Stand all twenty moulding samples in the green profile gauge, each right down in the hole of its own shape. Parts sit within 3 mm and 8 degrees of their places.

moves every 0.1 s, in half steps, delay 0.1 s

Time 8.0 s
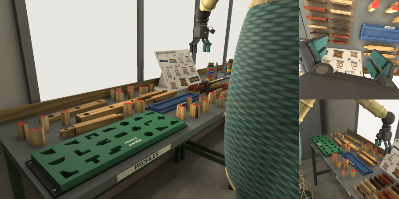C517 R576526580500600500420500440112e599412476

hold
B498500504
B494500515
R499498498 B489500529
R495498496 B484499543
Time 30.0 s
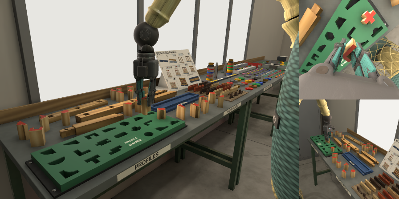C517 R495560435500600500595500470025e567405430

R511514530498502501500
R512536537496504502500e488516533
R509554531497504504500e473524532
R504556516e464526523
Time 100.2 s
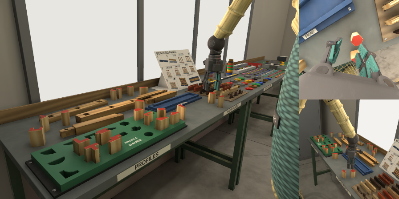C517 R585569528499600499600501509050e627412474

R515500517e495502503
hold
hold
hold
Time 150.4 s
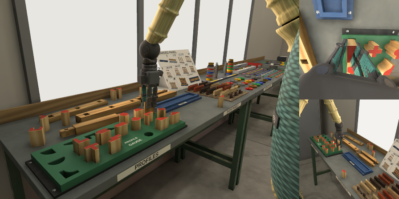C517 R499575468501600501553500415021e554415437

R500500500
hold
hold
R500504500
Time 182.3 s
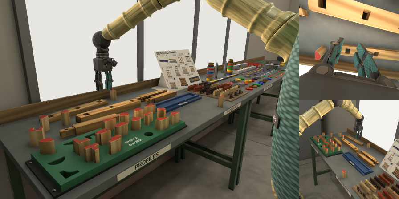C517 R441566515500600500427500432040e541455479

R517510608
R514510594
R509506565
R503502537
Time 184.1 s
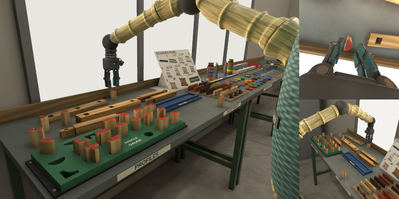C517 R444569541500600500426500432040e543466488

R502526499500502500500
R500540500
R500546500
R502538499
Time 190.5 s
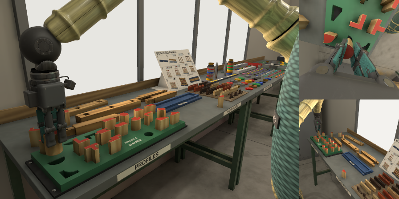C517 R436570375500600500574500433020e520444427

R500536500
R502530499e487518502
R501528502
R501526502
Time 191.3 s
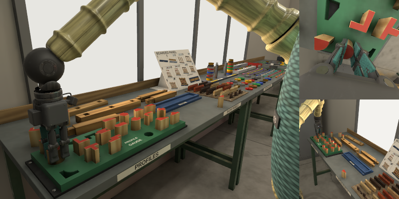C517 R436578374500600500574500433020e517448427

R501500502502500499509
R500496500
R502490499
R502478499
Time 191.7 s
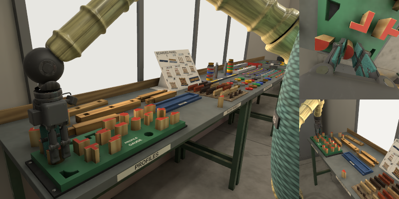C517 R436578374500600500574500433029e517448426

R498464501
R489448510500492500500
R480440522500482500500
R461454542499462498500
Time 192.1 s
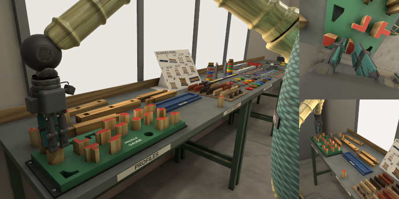C517 R434567377500600501578500438029e521444429

R443476560499444498527
R433496570500434500500e480564566
R433504570500432500500
R433510570500432500500
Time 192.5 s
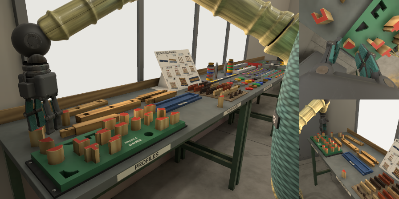C517 R420564391501600500598499481056e517457442

R434514569500434500500
R439518565501442502500
R447516554499454503500
R465512536501472502500
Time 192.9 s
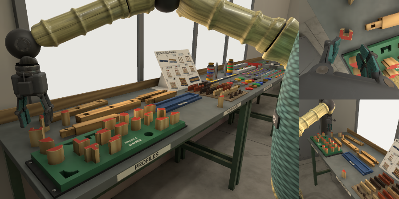C517 R406568406501600500597499524056e512471448

R480508522501490502500
R490504507501498502500
R496500502
hold
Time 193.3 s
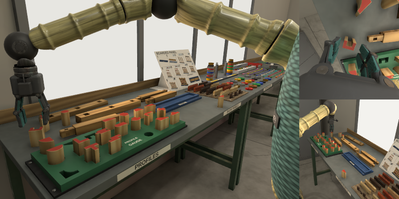C517 R403569409500600500596500529056e511473448

hold
hold
R500512500
R500526500500498500500e496518506
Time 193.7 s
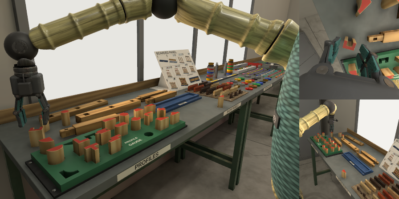C517 R404570409500600500596500529056e511474448

R502540499
R501546502
R502538499
R500522500
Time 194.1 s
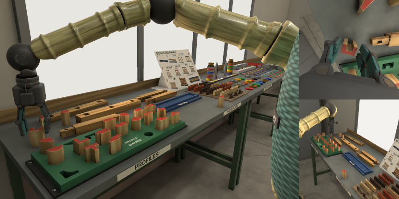C517 R404579409500600500596500530056e509479448

R500508500
hold
hold
R500500500500500500477
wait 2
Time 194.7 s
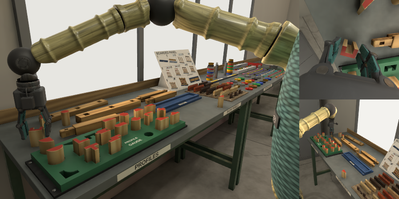C517 R404580409500600500596500530056e509479448

hold
hold
hold
R500496500
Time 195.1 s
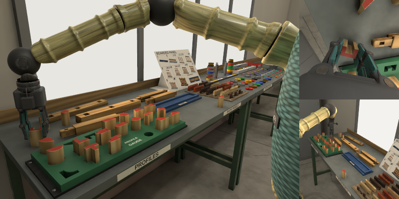C517 R404580409500600500596500529039e509479448

R500480500
R502460499500500500490
R502434499
R502418499500502500500e515464503
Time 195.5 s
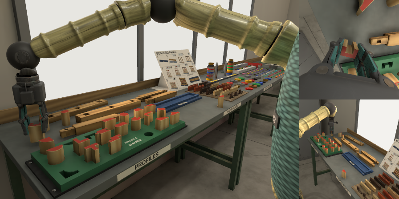C517 R404574409500600500596500530039e510477448

R510426502500512500500
R520446503500526500500
R525464505500546500500
R528476506499562498500
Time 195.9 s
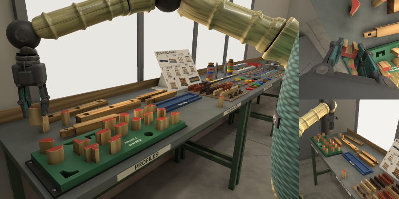C517 R407560409499600500599501515039e514467450

R531486509499568498500e521460501
R533492508500572500500e522460500
R535494507500574500500e522460495
R535496507500572500500e522458491
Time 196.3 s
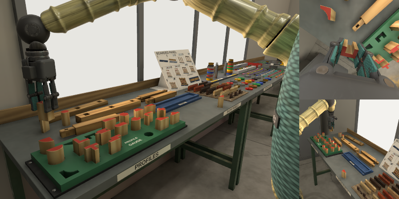C517 R415557411500600500590500456039e521455449

R533498508500572500500e520458487
R533500508499574498500e519460484
R535500507499574498500e520460481
R535500507500572500500e520458478
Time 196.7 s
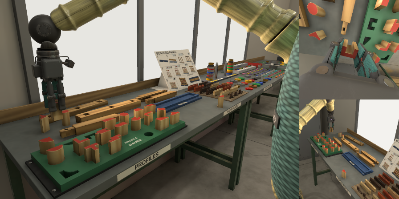C517 R422557413500600500552500415039e525446446

R536502509502572499500e520460474
R536502509502574499500e519462470
R533502508500572500500e518462469
R533502508500572500500e518462466
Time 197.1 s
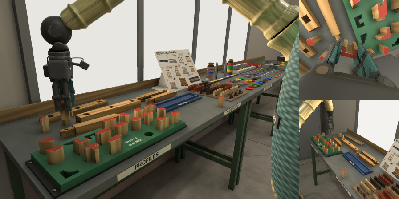C517 R430558415500600500499500400039e530437440

R535502507500574500500
R535502507500572500500
R533502508500564500500
R533504508499554498500
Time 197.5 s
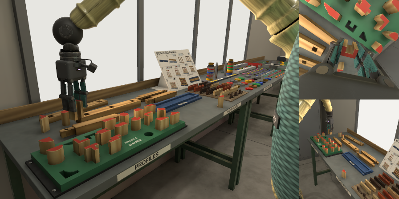C517 R437558417499600500448500415039e534429431

R530504507499538498500
R525502505500520500500
R515502503502508499500
hold
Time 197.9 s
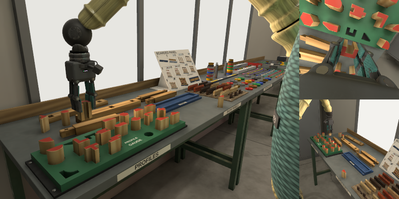C517 R443559418500600500432500427039e536426428

R500500500500500500500
hold
hold
hold
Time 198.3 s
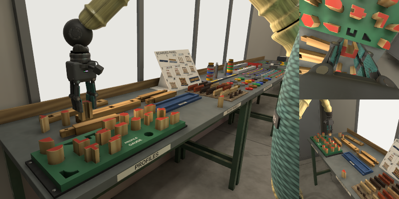C517 R443559418500600500432500427039e536426428

hold
hold
R512504487
R523514475
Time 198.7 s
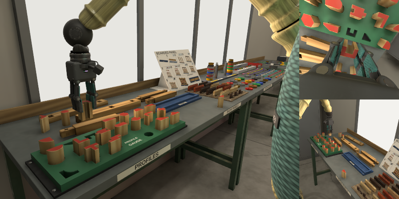C517 R443559418500600500432500427039e536426428

R528532472500498500500
R524550477e486512494
R513556486e477520498
R504550495e477522498
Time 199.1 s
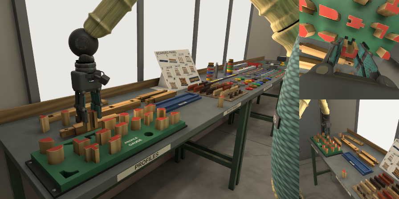C517 R449569412500600500433500426039e534427425

R502540499e479520499
R500530500e484516499
R500524500e487514500
R500524500
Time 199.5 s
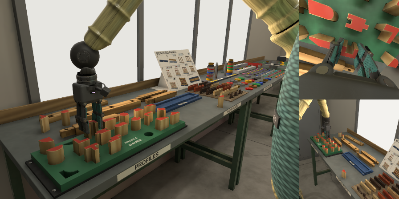C517 R449577412500600500433500426039e530431425

R500514500
hold
hold
R500502500500500500510
R500500500500500500509
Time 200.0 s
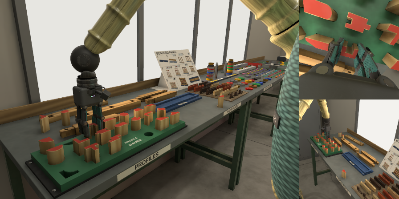C517 R449578412500600500433500426039e529432425

R500498500
R500492500
R500478500
R498462501
R490448512
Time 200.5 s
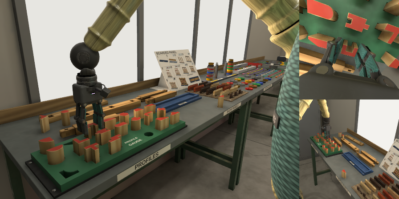C517 R448574412500600500433500426048e532430425

R475442526
R453456549500498500500
R432474569e484532544
R421492578500498500500e471548549
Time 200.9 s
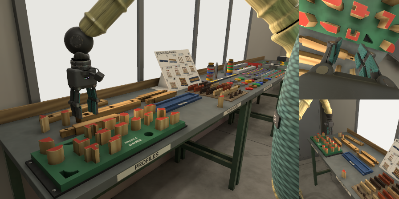C517 R439564422500600500433500425048e532431431

R420504581e464558543
R420512581e459566539
R423518578501498502500e457570535
R430520569e461566529
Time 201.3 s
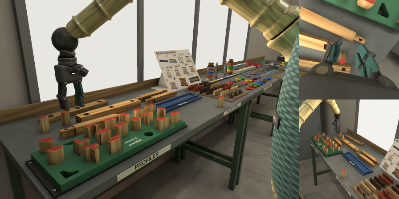C517 R421566440500600499434500425048e524445440

R441518560501498502500e466560522
R460512541e476544515
R476508523e488526506
R489502510e494512501
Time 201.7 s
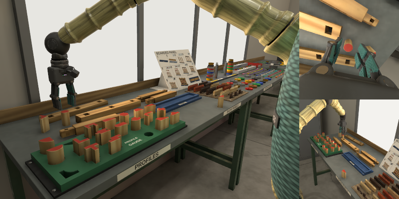C517 R411569450500600499435500424048e518456444

Re497502499
hold
hold
hold
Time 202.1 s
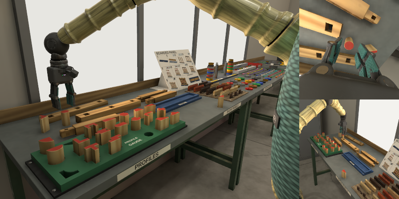C517 R411569451500600500435500424048e518456444

hold
R500514500
R500528500
R498542501
R498548501
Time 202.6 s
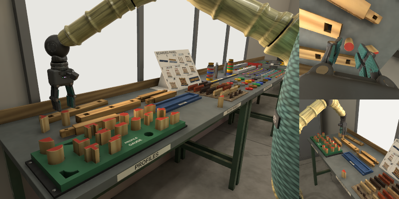C517 R411573451500600500435500424048e517459444

R500538500
R502524499
R502510499
hold
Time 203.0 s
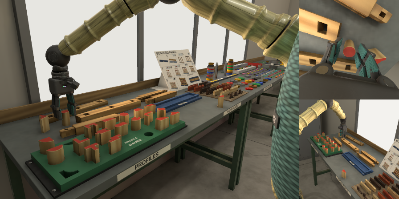C517 R411581451500600500435500424048e515462444

hold
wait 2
R500498500502500499477
hold
hold
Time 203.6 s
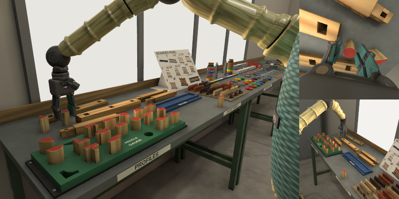C517 R411581451500600500435500424030e515462444

hold
R500500500500500500493
hold
R499490498
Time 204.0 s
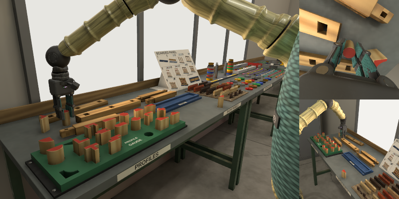C517 R411581451500600500435500424029e515462444

R499474498
R502448499
R504422498e523462506
R521414492e536446504
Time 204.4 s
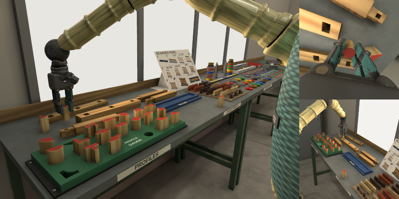C517 R411570451500600500435500424029e518456444

R550422483
R580442472
R597462466
R607482463499502498500
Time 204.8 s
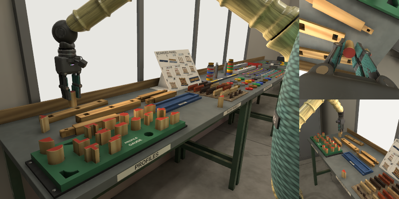C517 R427557445499600501435500424029e531438442

R611492462e565428496
R611498462
R611502462
R611506459499502498500
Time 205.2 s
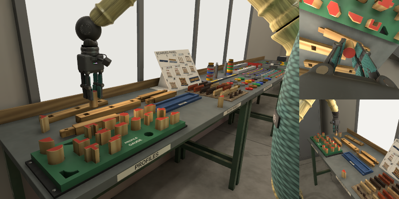C517 R451556437499600501434500425029e545422440

R608506461
R609508462e555458485
R611510462e554462486
R603510463e549464482
